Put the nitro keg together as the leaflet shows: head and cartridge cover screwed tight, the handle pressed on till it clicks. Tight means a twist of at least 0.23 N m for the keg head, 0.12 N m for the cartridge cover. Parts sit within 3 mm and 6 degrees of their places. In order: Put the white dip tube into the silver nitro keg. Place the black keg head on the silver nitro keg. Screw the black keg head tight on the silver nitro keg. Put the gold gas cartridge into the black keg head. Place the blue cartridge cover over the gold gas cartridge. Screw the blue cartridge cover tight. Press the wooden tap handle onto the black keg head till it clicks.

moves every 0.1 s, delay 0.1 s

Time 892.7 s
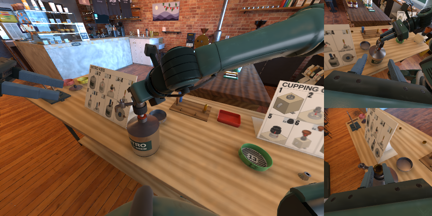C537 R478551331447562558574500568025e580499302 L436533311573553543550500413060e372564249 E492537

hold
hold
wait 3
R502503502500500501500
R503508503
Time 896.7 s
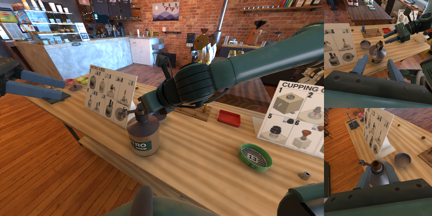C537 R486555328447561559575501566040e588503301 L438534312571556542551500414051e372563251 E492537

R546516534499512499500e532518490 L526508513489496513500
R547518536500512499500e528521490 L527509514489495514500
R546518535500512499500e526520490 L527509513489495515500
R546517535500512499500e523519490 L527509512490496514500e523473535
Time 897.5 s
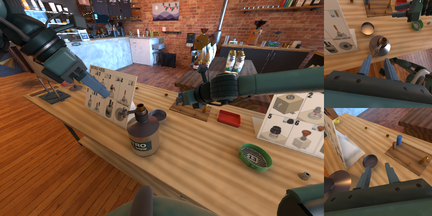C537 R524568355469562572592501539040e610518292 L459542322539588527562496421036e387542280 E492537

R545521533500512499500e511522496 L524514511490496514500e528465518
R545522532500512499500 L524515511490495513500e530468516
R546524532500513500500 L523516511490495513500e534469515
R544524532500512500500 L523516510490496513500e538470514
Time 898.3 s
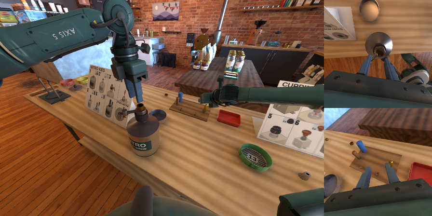C537 R560587383496563578600500505040e614530291 L477553331502600502572500430036e413516292 E492537

R519512513500505499500e499509503
R508505506e500506501
R502501501500501500500e501505500
Re500500500
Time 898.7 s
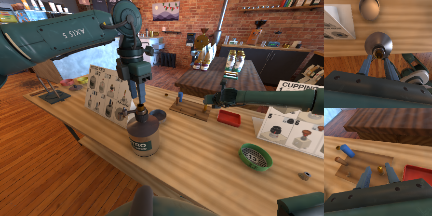C537 R569593389502563578600500497040e614533293 L478554331500600500572501431036e415515293 E492537

hold
L500500501499500500500
hold
L500500500
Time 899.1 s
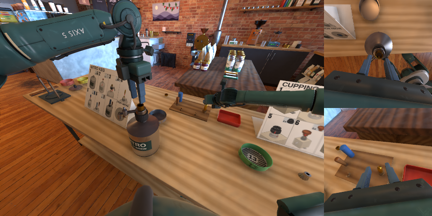C537 R568593389502563578600500497040e614533293 L478554331500600500572500431036e415515293 E492537

hold
L500501500500502500500
L500502500500505500500
L500502500500508500500
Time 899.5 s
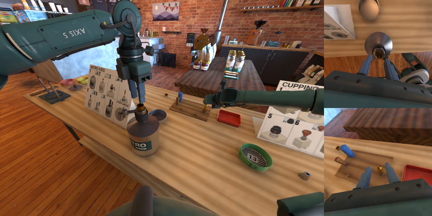C537 R568593389502563578600500497040e614533293 L478554331500600500571500429036e416515293 E492537

L500502500500509500500
L501505500500507500500
L501510500
L501514500
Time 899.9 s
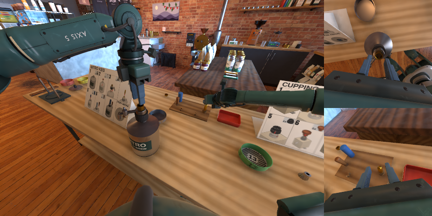C537 R568593389502563578600500497040e614533293 L478556331500600500563500422036e415516293 E492537

L501515500
L501512499
hold
hold
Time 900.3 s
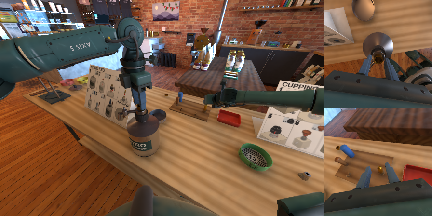C537 R568593389502563578600500497040e614533293 L479561331500600500563500422036e415519294 E492537

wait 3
L500502500
L499503500501500500480
hold
hold
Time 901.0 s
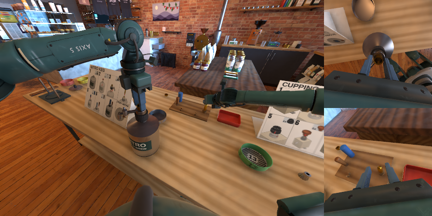C537 R568593389502563578600500497040e614533293 L478562331500600500563500422028e414519294 E492537

hold
L500500501500502500500
L500500501500513500500
L500500501500526500500
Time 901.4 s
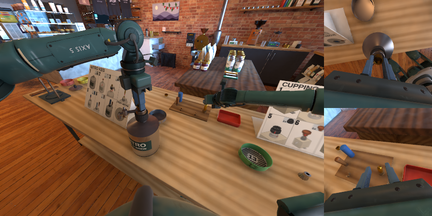C537 R568593389502563578600500497040e614533293 L479562331500600500560500420025e414519294 E492537

L500500501500534500500
L500500501500533500500
L500500500500521499500
L500500500500504499500
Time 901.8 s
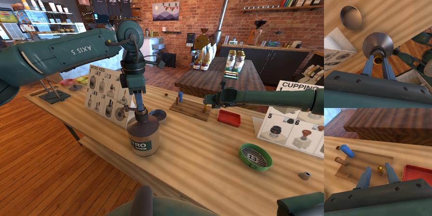C537 R568593389502563578600500497040e614533293 L479562331500600500520500402025e414521295 E492537

L500500500500480500500
L500500500500460500500
L500500500500449500500e500490497
L500500501499447500500
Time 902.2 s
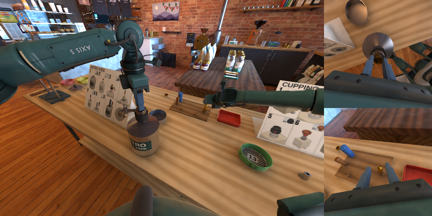C537 R568593389502563578600500497040e614533293 L479562331500600501553500415025e414520294 E492537

L500500501499448500500
L500500501500448500500
L499500501500447500500
L499500501500447500500
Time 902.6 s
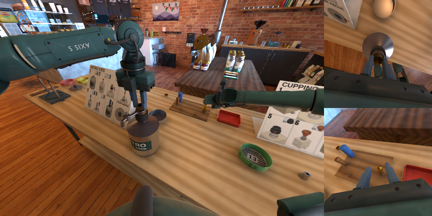C537 R568593389502563578600500497040e614533293 L479562331500600500597500474025e414517293 E492537

L499500501500447500500
L499500501500447501500
L499500501499447501500
L499500501499447500500e501488495
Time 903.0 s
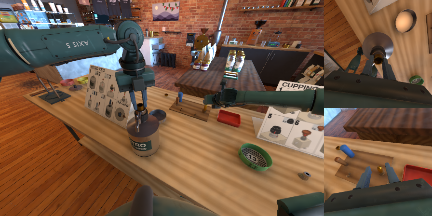C537 R568593389502563578600500497040e614533293 L479562331500600500588500548025e414514292 E492537

L498500501500447500500
L498500501500447501500
L499500501499448501500
L498500500499448501500
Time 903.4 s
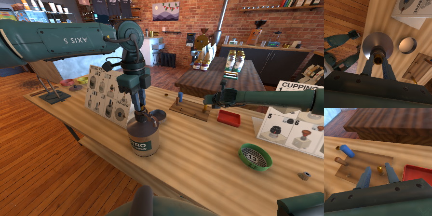C537 R568593389502563578600500497040e614533293 L479562331501600500531499595025e415509290 E492537

L498500500499448501500
L499500500500451501500e507480491
L500501499499462501500e518462481
L499500499500475500500e525454475
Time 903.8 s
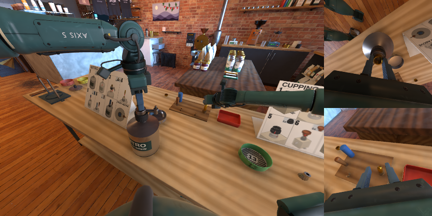C537 R568593389502563578600500497040e614533293 L479562331500600500462500593025e417504288 E492537

L499500500500487500500e520469482
hold
hold
hold
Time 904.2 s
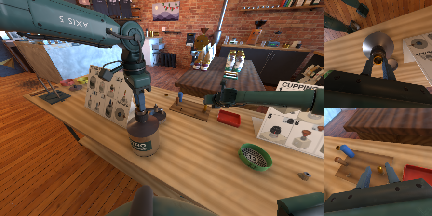C537 R568593389502563578600500497040e614533293 L479562331500600500447500585025e424492281 E492537

hold
R500510502 L499500500500508500500
R499519504 L499500500500518500500
R499523506 L499501500500533501500
R500520507 L499501500501546501500
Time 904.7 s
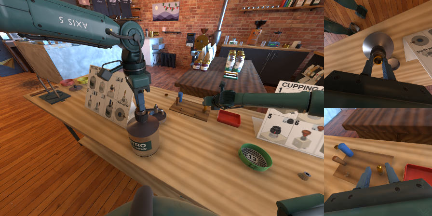C537 R568597390502563578600500497040e613535294 L479562331501600500457500590025e423492282 E492537

R501519507 L499501500501554500500
R500517506500500499469 L499501500500555500500
R500511504 L499501500501555500500
L499501500501554500500
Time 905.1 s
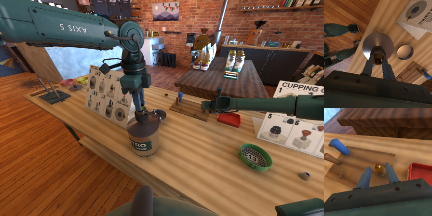C537 R568605393502563578600500497040e610539297 L479562331500600500527500596025e420498285 E492537

L499501500501554500500e495511505
L499501500501555500500
L499501500501555500500
L499501500501554500500
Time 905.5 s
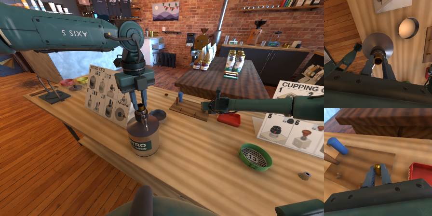C537 R568605393503563578600500497017e610539298 L479562331500600500587500549025e417503287 E492537

L499501500501554500500
L499501500501554500500
L499501500500554500500e497509504
L499501500500555500500
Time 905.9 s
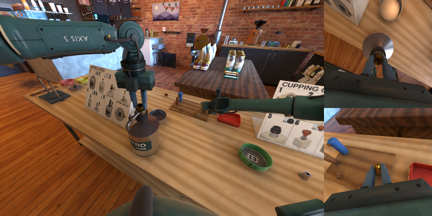C537 R568605393503563578600500497017e610539298 L479562331500600501596500474025e415508290 E492537

L499501500500555500500
R499500500 L499501500500554500500
L499501500500554500500
L499501500500554500500e497508502
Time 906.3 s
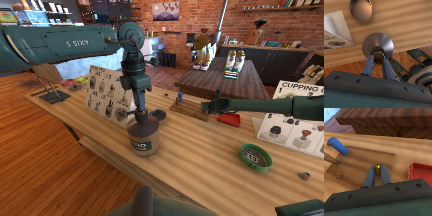C537 R568606393503563578600500497017e610539298 L479562331500600500549500413025e415512292 E492537

L499501500500554499500
L499501500500554499500
L498501500501555500500
L499501500501555500500
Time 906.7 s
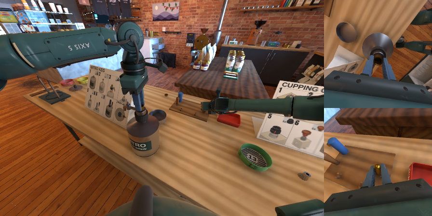C537 R568606393503563578600500497017e610539298 L479562331500600500474500403025e414516293 E492537

L499501500501554500500e499506502
L499501500500554500500
L498501500501554500500
L498501500501552500500
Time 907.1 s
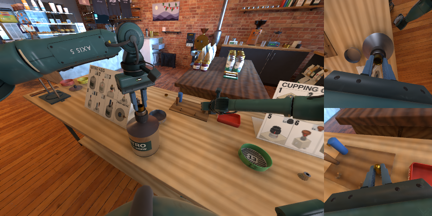C537 R568606393503563578600500497017e610539298 L479563331500600500413500450025e414520294 E492537

L499501500500539500500
L499501500500524500500
L499501500500511500500
L498501500500504500514
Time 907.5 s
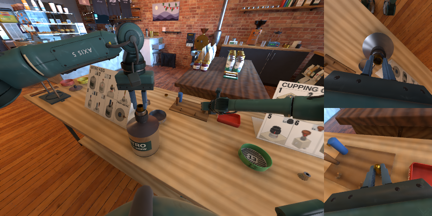C537 R568606393503563578600500497017e609539298 L479563331500600501400500505025e414522295 E492537

L499501500500501500511
hold
hold
L500500500500497500500
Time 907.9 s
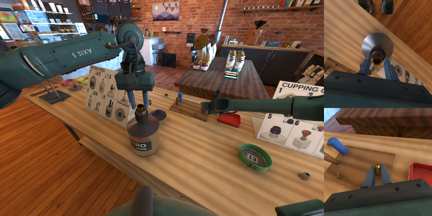C537 R568606393503563578600500497017e610539298 L478563331500600501400500509036e414523295 E492537

L500499500500483500500
L500498500500466500500e500492497
L500498500500453500500
L500499500499447500500
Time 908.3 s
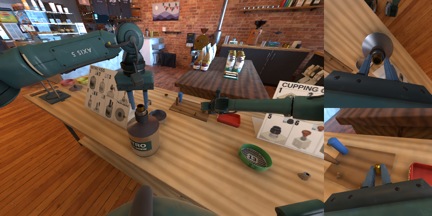C537 R568606393503563578600500497017e610539298 L478562331500600501401500485036e414521295 E492537

L500499500499444500500
L500500500500443500500
L501500500500443500500
L500500500500443500500e500489496
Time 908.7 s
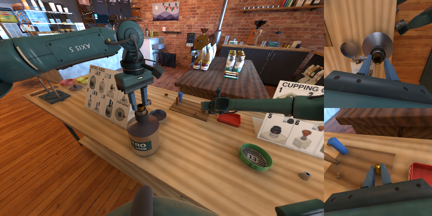C537 R568605393503563578600500497017e610539298 L478562331500600500441500419036e414518294 E492537

L500499500500442500500
L500500500500442500500
L500500500500443500500
L500500500500443500500
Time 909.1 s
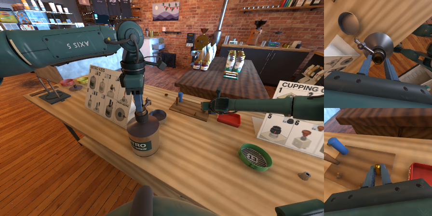C537 R568606393503563578600500497017e610539298 L478562331500600500519501402036e414514292 E492537

L500500500499443500500e502487495
L500500500499443499500
L500499500500443500500
L500499500500442500500
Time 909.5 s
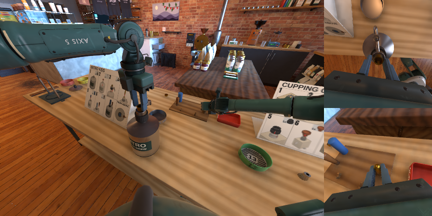C537 R568606393503563578600500497017e610539298 L478562331500600500585500447036e415509290 E492537

L501499500500443500500
L501500500499443500500
L500500500499443500500
L500500500500442500500e506485492
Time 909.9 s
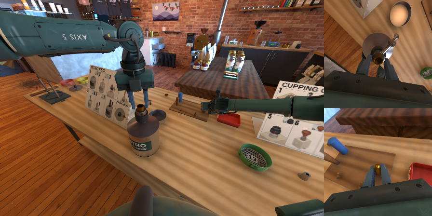C537 R568606393503563578600500497017e610539298 L479562331500600500597500525036e416505288 E492537

L500500499500443500500
L500499500499443500500
L500499500499443500500
L500500500500443500500
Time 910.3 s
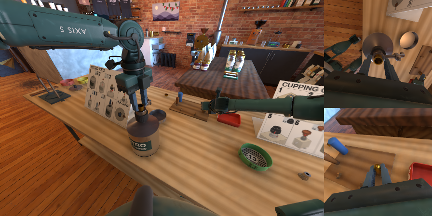C537 R568605393503563578600500497017e610539298 L478562331500600500547500588036e419499285 E492537

L500500500500443500500
L500500500499445500500
L501500500499459500500
L501500500500475500500
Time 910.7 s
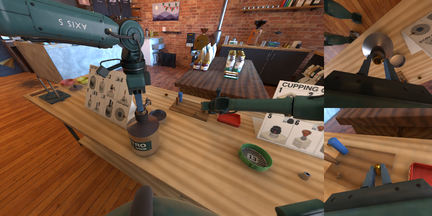C537 R568605393503563578600500497017e610539298 L478562331500600500468500595036e422494282 E492537

L500500500500488500500
hold
hold
hold
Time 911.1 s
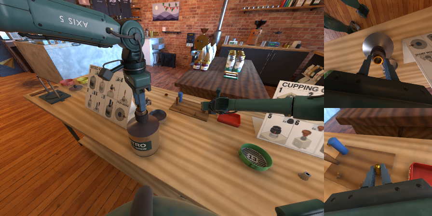C537 R568605393503563578600500497017e610539298 L479562331500600500447500585036e424492281 E492537

hold
L500501501
L500502501500500499480
hold
hold
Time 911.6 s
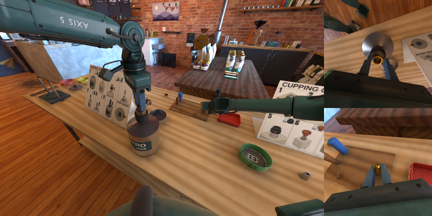C537 R568606393503563578600500497017e610539298 L479562331501600500447500585030e423492282 E492537

hold
R500498500 L499500501500504500500
R500490500 L499500501501523501500
R500480500 L499500501501543501500e494508505
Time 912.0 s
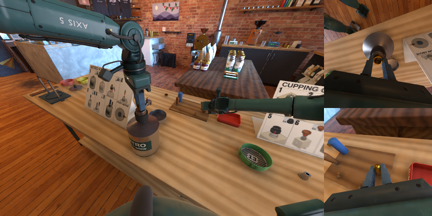C537 R568605393503563578600500497017e610539298 L479562331501600500451500587025e423493282 E492537

R499471501500498500500 L499500501501554500500
R499465500500496500500e506481491 L499500501501556500500
R496458498500493500500 L499500501501556500500
R492452494500491500500 L499500501501556500500
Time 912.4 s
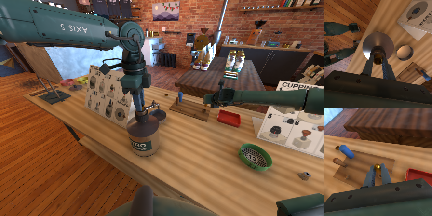C537 R568592393500563578600500501017e612534295 L479562331500600500525500597025e420497285 E492537

R485453487500489500500 L499501501501556500500
R478457480500489500500 L499501501501556500500e494511505
R474463474500489500500 L499501501501556500500
R471466471500489501500e507489486 L499501501501556499500
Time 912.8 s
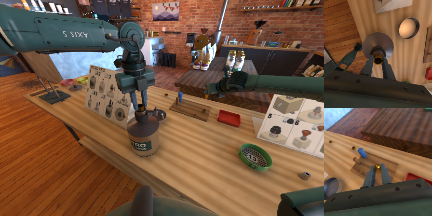C537 R561574386488563577599499516017e616528289 L479562331500600500587500549025e418503287 E492537

R470468470500490501500e505488488 L499501502501556499500
R469468469500490500500 L499501501501556499500
R470468469499490500500 L499501501501556499500
R470468469499490500500 L500501501501556499500
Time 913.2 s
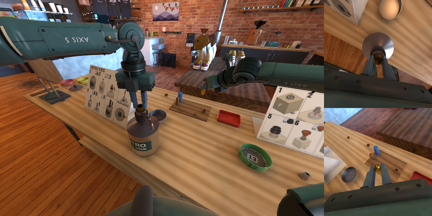C537 R549560373476563574595500531017e618523284 L479563331500600500596500471025e416508290 E492537

R470468470500490500500 L499501501501556499500e497509503
R471470471500490500500 L500501501501556499500
R477476477500492501500 L499501501501555500500
R483483483500494500500 L499501501501556500500
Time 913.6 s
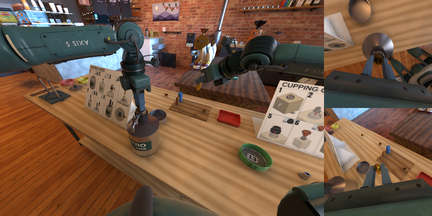C537 R537547360466563570590500544017e619520281 L479562331500600500546500411025e415512291 E492537

R492491492 L499501501501556500500
L499501501501555500500
L500501501501556500500e500507503
R500501500 L500501501501556500500
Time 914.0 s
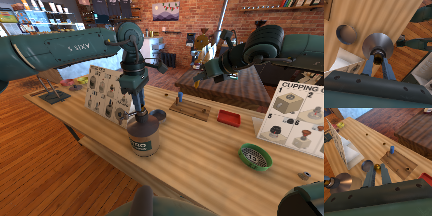C537 R534544357464563569588499547017e618518281 L479562331500600500468500405025e414517293 E492537

L499501501501556500500
L499501501501556500500
L499502500501556500500
L499502500501553500500e499505501
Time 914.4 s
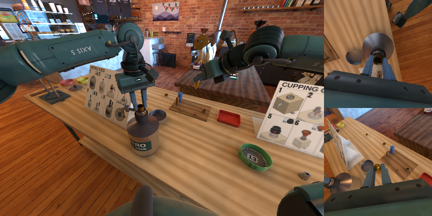C537 R534544357464563569588499547017e618518281 L479563331500600500409500458025e414520294 E492537

L499502500500540500500
L499502500500525500500
L499502500500511500500
L499502500500504500515
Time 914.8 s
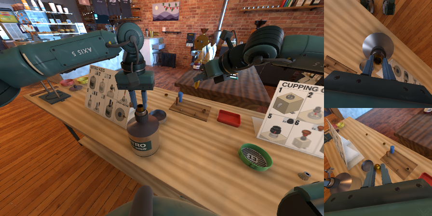C537 R534544357464563569588499547017e618518281 L479563331500600500400500507025e414522295 E492537

L499502500500500500511
hold
L500500500
L500499500500498500500
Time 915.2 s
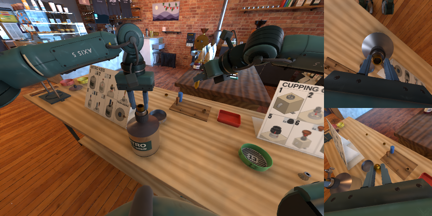C537 R534544357464563569588499547017e618518281 L479563331500600500400500508036e414522295 E492537

L500498500500484500500
L500498500500467500500
L500499500500453500500
L500499500499446500500
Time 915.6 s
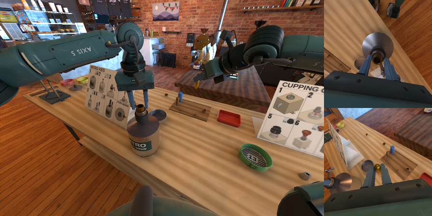C537 R534544357464563569588499547017e618518281 L479563331500600501403500477036e414521295 E492537

L500500500499444500500
L501500500500443500500e500489496
L501500500500443500500
R500500500 L500499499500442500500
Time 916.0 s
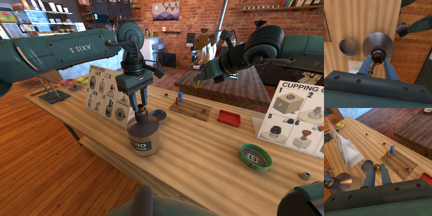C537 R534544357464563569588499547017e618518281 L479563331500600501449500414036e414518294 E492537

L500500500499442500500
L500500500499443500500
L500500500500443500500
L500499500500443500500e501488495
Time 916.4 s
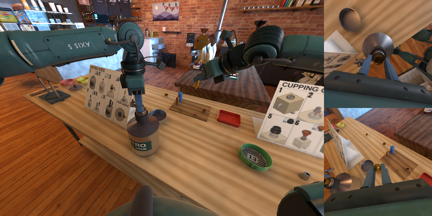C537 R534544357464563569588499547017e618518281 L479562331500600500529500404036e415514292 E492537

L500499500500443500500
L500500500500443500500
L500500500499443500500
L500500500499442500500
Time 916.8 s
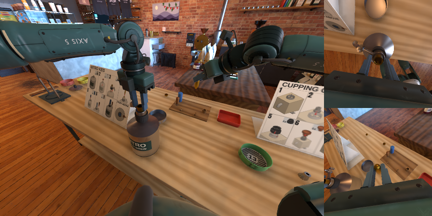C537 R534544357464563569588499547017e618518281 L478562331500600500589500455036e415510290 E492537

L500499500500442500500
L501500500500443500500e504485493
L501500500500443500500
L500500500499443500500
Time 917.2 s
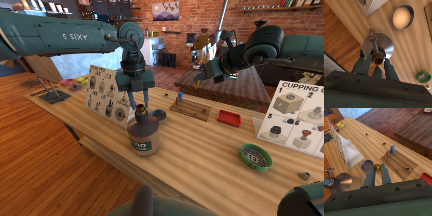C537 R534544357464563569588499547017e618518281 L479562331500600501593500535036e416505288 E492537

L500499500499443500500
L500499500499442500500
L501500500500443500500
L500500500500443500500
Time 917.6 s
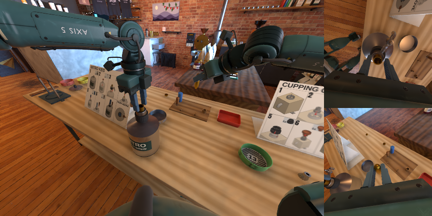C537 R534544357464563569588499547017e618518281 L479562331500600500537500593036e419500286 E492537

L500500500499443500500
L500499500499445499500e510485491
L500500500500459500500
L500500500500475500500
